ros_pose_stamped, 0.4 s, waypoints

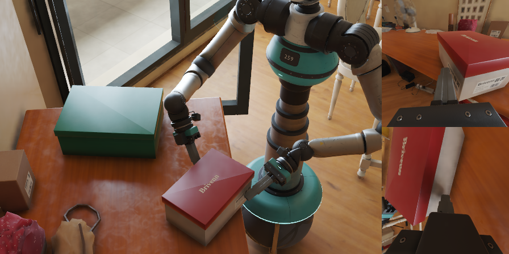R 425 -100 58, 21 57 -79, 15 -82 -55, 0. L 425 96 64, 92 -26 -29, -25 -96 9, 0. Camera 1218 547 1236, -55 -47 -70, -63 78 -3
right_pose: {position: {x: 0.4252, y: -0.1005, z: 0.0580}, orientation: {x: -0.946, y: -0.041, z: -0.122, w: 0.297}}
right_gripper: {position: 0.0000}
left_pose: {position: {x: 0.4248, y: 0.0963, z: 0.0643}, orientation: {x: 0.799, y: -0.074, z: 0.586, w: 0.110}}
left_gripper: {position: 0.0000}

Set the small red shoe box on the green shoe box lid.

right_pose: {position: {x: 0.4256, y: -0.0865, z: 0.0591}, orientation: {x: -0.946, y: -0.041, z: -0.123, w: 0.297}}
left_pose: {position: {x: 0.4247, y: 0.0820, z: 0.0648}, orientation: {x: 0.800, y: -0.074, z: 0.585, w: 0.110}}
left_gripper: {position: 0.0005}
